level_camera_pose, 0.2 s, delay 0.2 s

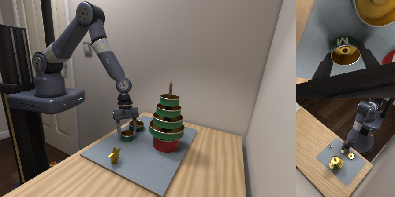R -77 364 635, 12 95 -28, 92 0 39, 59. Camera 1177, 2 28 96, 100 -6 0
R481591409512595472592500539059

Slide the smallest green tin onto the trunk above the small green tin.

R481590409513595472592499539049
